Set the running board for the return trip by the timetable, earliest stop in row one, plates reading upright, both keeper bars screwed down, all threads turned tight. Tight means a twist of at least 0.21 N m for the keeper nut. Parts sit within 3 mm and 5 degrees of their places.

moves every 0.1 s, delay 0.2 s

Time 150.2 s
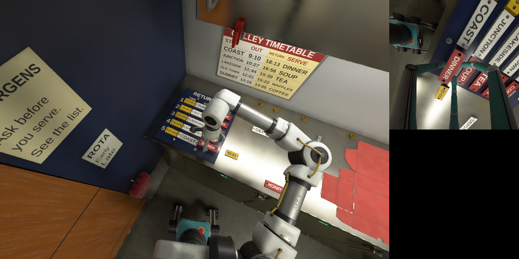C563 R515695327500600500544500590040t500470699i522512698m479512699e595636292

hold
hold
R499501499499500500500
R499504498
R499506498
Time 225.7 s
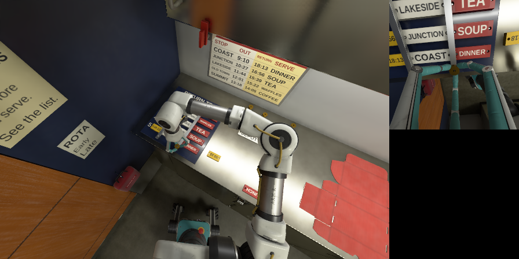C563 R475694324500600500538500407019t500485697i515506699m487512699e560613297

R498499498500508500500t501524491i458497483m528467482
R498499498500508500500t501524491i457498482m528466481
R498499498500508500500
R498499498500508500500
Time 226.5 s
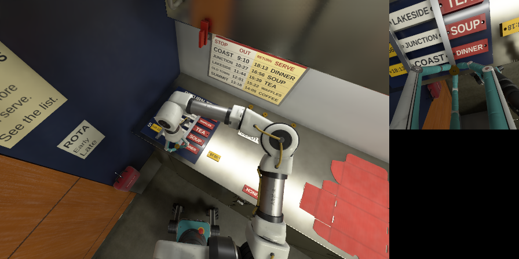C563 R475694324500600499520499402019t500485698i515506699m487512699e560612297

R498499498500508500500t501523491m527464481
R498499499500508500500t501524491
R498499499500508500500t501524491m527464481
R498499499500508500500
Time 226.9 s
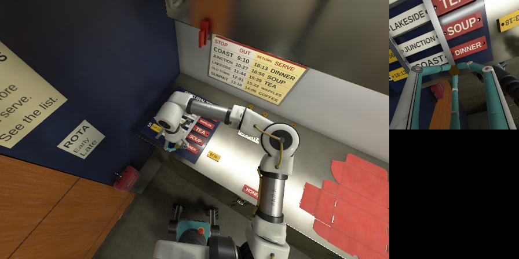C563 R475694324500600499512499401019t500485698i514506699m486511699e559612297

R498499499500509500500t501524491m527463480
R497499499500508500500t501524491
R497499499501506500500t501524491m527462480
Rt501524491
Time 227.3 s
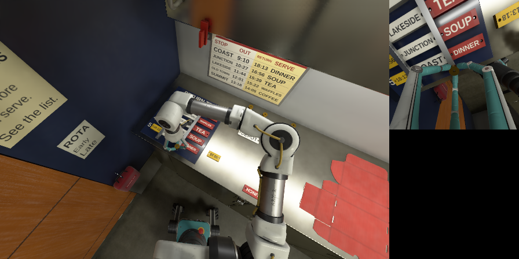C563 R476694324500600499504499400019t500485698i514506698m486512699e559611296

Rt501524491
Rt501524491m526461480
Rt501523491
Rt501523491
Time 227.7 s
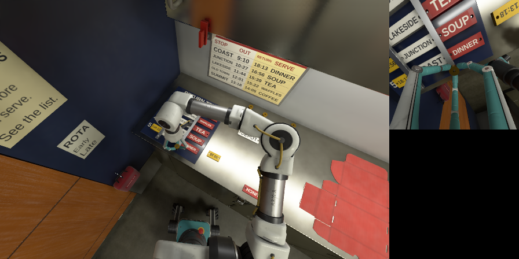C563 R475694324500600500502500400019t500485698i514506698m486511699e559611296

Rt501512496i478496493m517483492
R497499499500502500500t500501500i500500501m501501500
Rt500499500i500501500m499501500
Rt500499500i500502500m498500500
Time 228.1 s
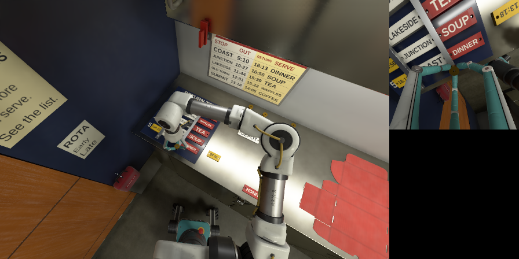C563 R475694324500600500501500400021t500484698i516505699m486512699e559611296

R500494499t500498500i500502499m498500500
R501484499t500498500i500503499m498501500
R514476502501504500500t500493500i505506499m494501500
R534474506501510500500t500494501i505506500
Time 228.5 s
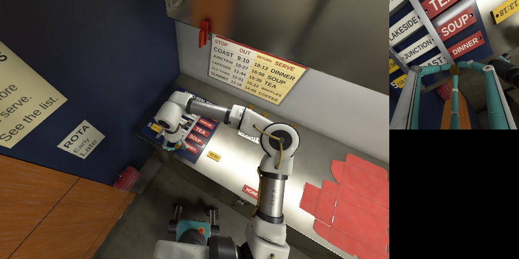C563 R475693324500600500500500400026t500482698i518506699m484513699e559610296

R556480511502515499500t500495501i504504501m496500500e545490483
R571489513502519499500e556495480
R578495515502522499500e558498477
R581498515502523499500m499500500e558502475
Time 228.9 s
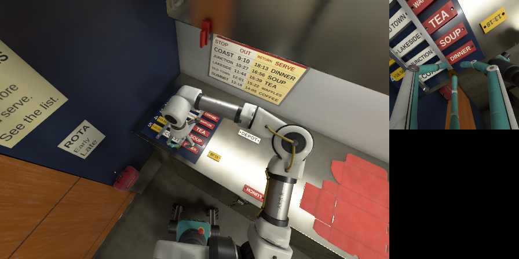C563 R488686326500600501488501401039t500475699i523513699m478514699e573606291

R581499515502523499500e556503472
R581499516502523499500
R580499515503523499500
R580499516503523499500
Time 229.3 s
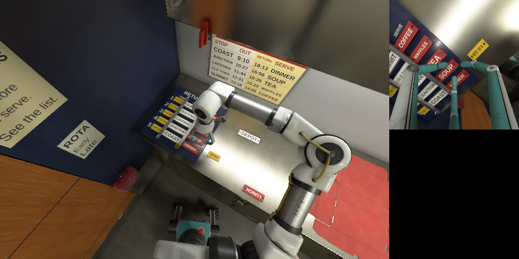C563 R515685332501600504463504407040t500474699i523513699m477514699e592607281

R581499515503523499500
R581499515503523499500e538511471
R581499516503523499500e534511472
R580499515503523499500e530512474
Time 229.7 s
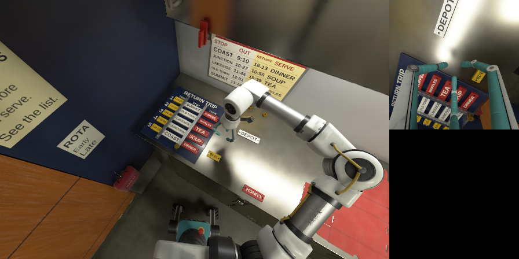C563 R546686339503600507436507423040t500474699i523513699m477514699e607611271

R581499515503523500500e528514475
R581500515503523500500e524514478
R581499516504523500500e521513480
R581499515504523500500
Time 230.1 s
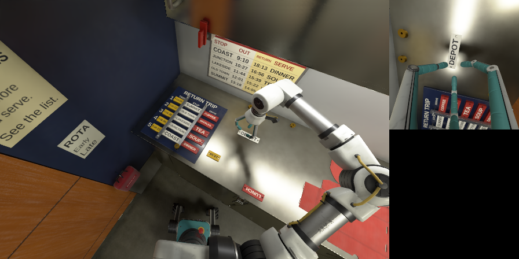C563 R570686345504600508420508441040t500474699i523513699m477514699e617615262

R581498515504522500500
R581499515504522500500
R581499516504523500500e510519497
R580499516504523501500
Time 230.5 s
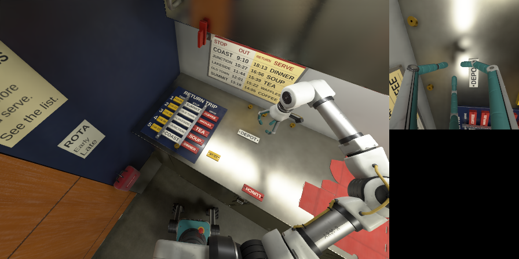C563 R602686352506599511406509467040t500474699i523513699m477514699e622619257

R577503514504522501500
R572510513504520501500
R556517510503516500500
R535524506502510499500
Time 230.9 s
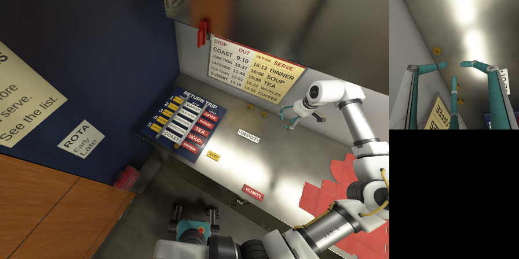C563 R625687357507599513401508490040t500474699i523513699m477514699e624625258

R515522502
R504514499501502499500
hold
hold
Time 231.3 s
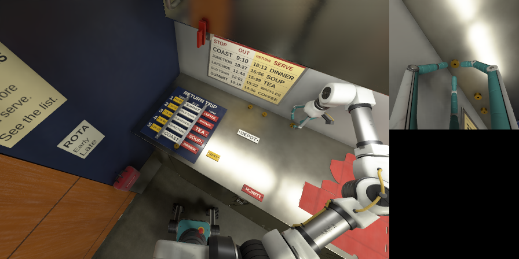C563 R637695359508599514400508502040t500474699i523513699m477514699e624629259

hold
hold
R498498499
hold
R497497499
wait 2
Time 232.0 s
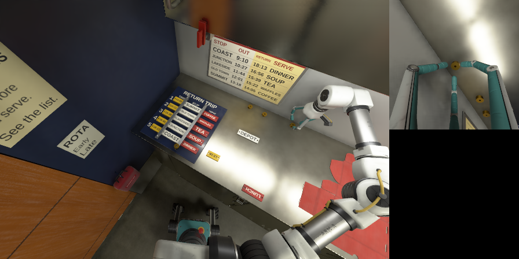C563 R637695359509599515400508502040t500474699i523513699m477514699e625629258

hold
R499505500t500501500i498500500m501499500
R499511500t500503500i494497499m505497499
R499515500t500500501i499500500m501499500
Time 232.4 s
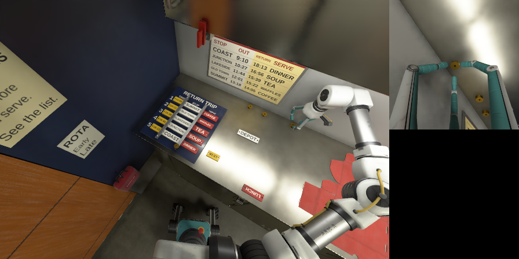C563 R637696359509599515400508502038t500475699i522513699m478513699e625629259

R499515500
R499511499
R499508499
hold
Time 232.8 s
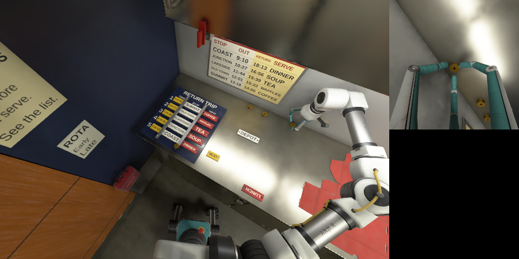C563 R637701360509599515400508502037t500475700i521512699m479512699e625631259

hold
hold
hold
hold
hold
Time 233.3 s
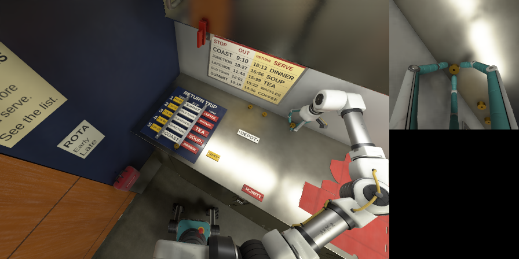C563 R637702360509599515400508502037t500475700i521513699m479512699e625631259

R499499498
hold
hold
R499499499
Ri501500501
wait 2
Rt500506499i496497500m504498500
hold
Rt500505500i496497500m504498500
Rt500503500i497498500m504498500
Ri496498499m504498499
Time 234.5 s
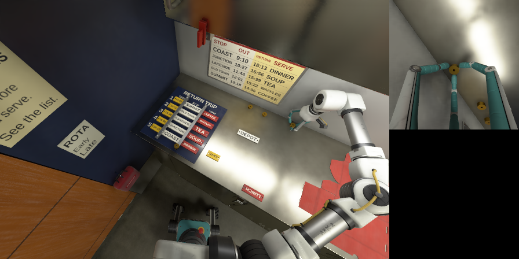C563 R637702360509599515400508502026t500481699i517510699m483510699e625632259

Rt500506498i491495497m508495497
hold
Rt500507498m508495498
hold
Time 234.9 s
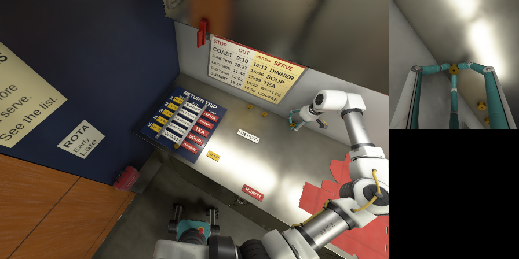C563 R637702360509599515400508502023t500482699i515509699m484509699e625632259

hold
R499487499
R497474498500498499500
R488457498499492498500e492483504
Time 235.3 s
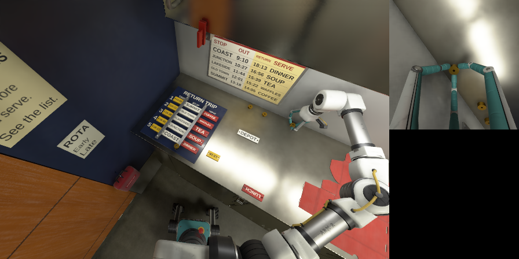C563 R637701359509599515400508502023t500483699i515509699m484509699e625631259

R476449496498483497500
R454458495496466495500
R434476493494450493500
R421490492492440491500
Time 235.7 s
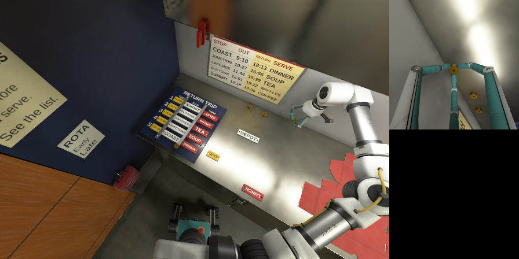C563 R628687359509599514404512477023t500483699i515509699m484509699e623625259

R416496492492436491500e490491510
R415497491492435491500e487491514
R415498490492435492500e484492519
R415499490491434493500e482493521
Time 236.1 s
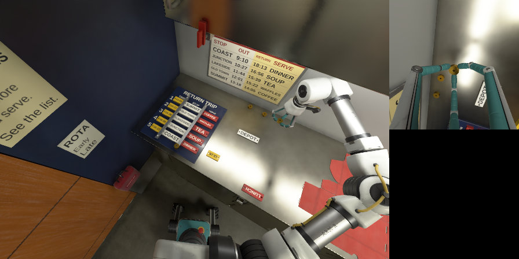C563 R604685356510599513439516422022t500483699i515509699m484509699e620621261

R415499491491434493500e478493525
R415499490491434493500e474493528
R415499491491435493500e470494531
R415499491491435494500e467495532
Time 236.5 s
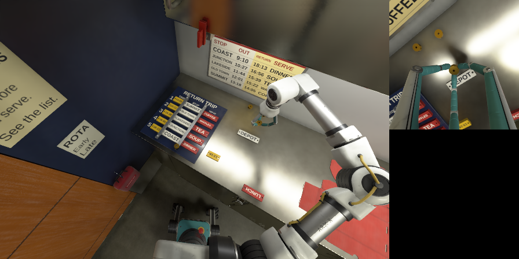C563 R576685353511599510512509401022t500483699i515509699m484509699e613617269

R415498491491434495500e463497534
R415499491491434495500e459497534
R415499491491434495500e456499534
R415499491491434496500t500505499m509495497e451500534
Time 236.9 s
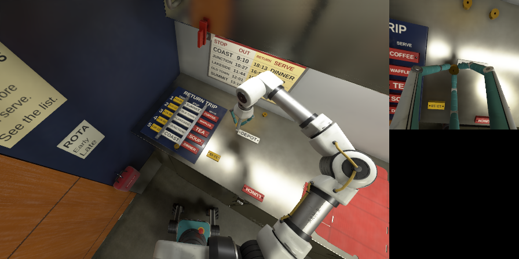C563 R548685350511599508578496437022t500483699i515509699m484509699e601615279

R415498491490434496500
R415499491490434496500
R415499491491434497500
R415499490491434497500
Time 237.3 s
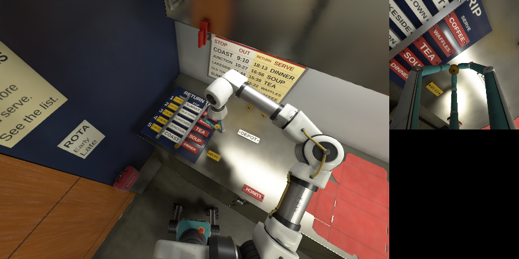C563 R516685347512599505597487520023t500482699i515508699m484509699e583615291

R415499490491434498500
R415499490490434498500e429508519
R415499491490434498500
R416498491491434498500
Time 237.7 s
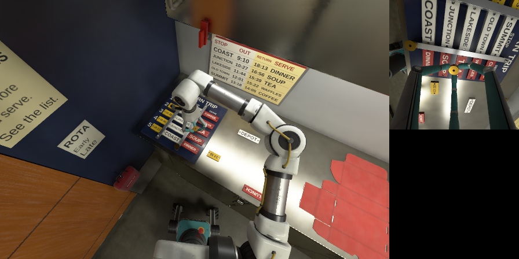C563 R491685344512599503563490577023t500482699i515508699m484509699e561617299

R417499491491435499500
R421500491491438499500
R429502491492444500500
R445507493494457500500
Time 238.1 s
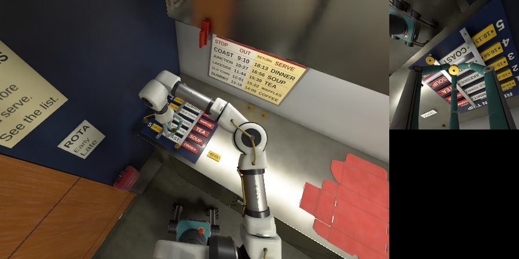C563 R464685341513599501493500600023t500483699i515508699m484509699e534621301

R464511495496471500500
R481509497498484500500
hold
hold
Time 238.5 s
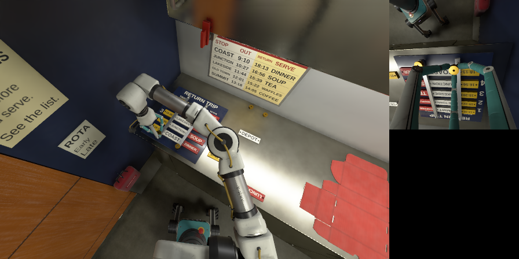C563 R450688339513599499454507588023t500483699i515508699m484509699e520625299

hold
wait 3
R501499500
hold
hold
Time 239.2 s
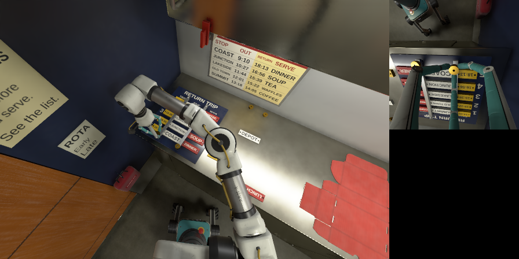C563 R449689339513599500452506587023t500483699i515508699m484509699e519625299

hold
hold
R500502498
R499504498
R499506498
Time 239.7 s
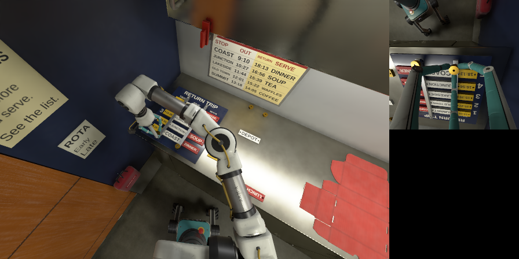C563 R449689340513599500452506587023t500483699i515508699m484509699e519626299

R499507499
R499507499501500500500
R500506499
R500504499
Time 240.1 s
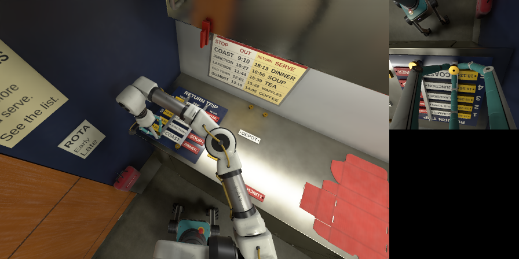C563 R449691340513599500452506587023t500483699i515508699m484509699e520627300

hold
Ri492497498m508494497
hold
hold
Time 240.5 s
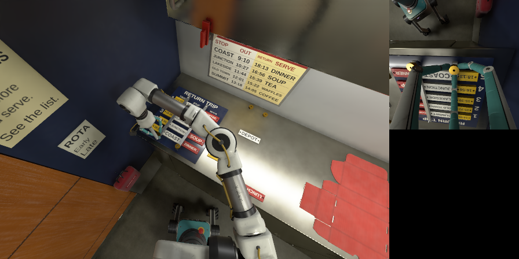C563 R449693340513599500452506587024t500482699i516509699m484510699e520627300

Rt500503499i496498499m504497498
Rt500501500i500499500m500501500
R501499499499495502500t500499500i501500500m499501500
R501499499499489505500t500498500i501501500m499501500
R502499499499484507500t500497500i502501500m498501500
R503499499499482507500t500497500i502502500m498501500
R503499499499482507500
R502499499499483507500i501501500m499500500
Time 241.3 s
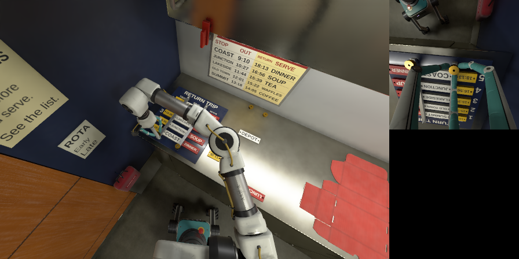C563 R449693340507600501441504581028t500479699i518510700m482511699e526628302

R501499499500488505500t500499500
Ri501500500m499500500
hold
hold
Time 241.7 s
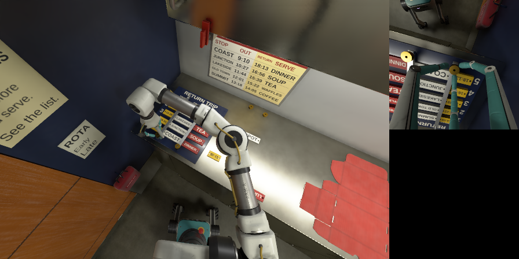C563 R449693340500600501428500569032t500478699i519511700m481511699e530629303

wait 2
Rt500502500i497499500m502499500
Rt500505500i495498500m504498500
Ri495497500m504498500
Rt500505500i495497500m504498500
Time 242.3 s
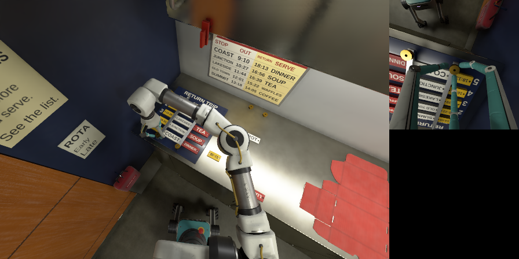C563 R449693340500600501427499568028t500480699i517510700m482511699e531629303

Rt500505500i500500499m500499500
Rt500502499i496497498m503498499
Rt500505498i490494496m509495497
Rt500507497i488493496m511494496
R499499499500504500500m510495497
R499499499500524500500
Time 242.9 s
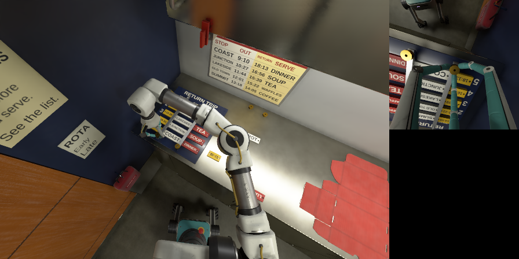C563 R449693340500600501427499568022t500483699i516509699m484509699e531629303

R499499499500548500500
R499499499500566500500e498495498
R499499499500573500500
R499499499500576501500
